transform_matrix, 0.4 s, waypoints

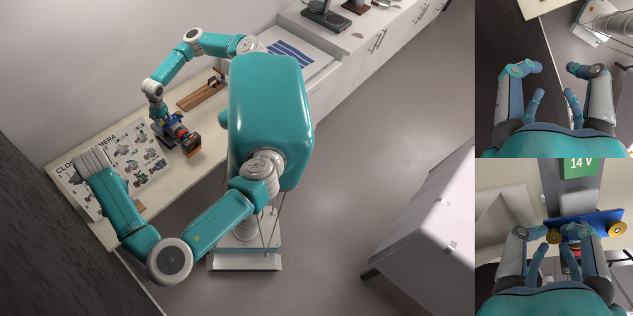R 435 -247 991, -2 -1 -100, -99 14 1, 29, tips 0 -21 123, 22 0 123, 0 21 123, -22 0 123. L 442 300 1261, 0 0 -100, -29 -96 0, 53, tips 0 33 123, 33 0 123, 0 -33 123, -33 0 123. Base. Camera 136 676 2064, -4 -56 -83, -100 1 4
right matrix: -0.142 -0.990 -0.016 0.435 -0.990 0.142 -0.006 -0.247 0.008 0.015 -1.000 0.991; gripper: 0.029; thumb: 0.000 -0.021 0.123; index: 0.022 0.000 0.123; middle: 0.000 0.021 0.123; ring: -0.022 0.000 0.123
left matrix: 0.956 -0.295 -0.004 0.442 -0.295 -0.956 0.002 0.300 -0.004 -0.001 -1.000 1.261; gripper: 0.053; thumb: 0.000 0.033 0.123; index: 0.033 0.000 0.123; middle: 0.000 -0.033 0.123; ring: -0.033 0.000 0.123
base: 0.000 0.000 0.000

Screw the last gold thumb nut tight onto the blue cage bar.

right matrix: -0.145 -0.989 -0.015 0.435 -0.989 0.145 -0.006 -0.247 0.008 0.014 -1.000 0.989; gripper: 0.020; thumb: 0.000 -0.015 0.122; index: 0.018 0.000 0.123; middle: 0.000 0.017 0.123; ring: -0.017 0.000 0.123
left matrix: 0.956 -0.295 -0.003 0.442 -0.295 -0.956 0.002 0.300 -0.003 -0.001 -1.000 1.261; index: 0.032 0.000 0.123
base: 0.000 0.000 -0.001
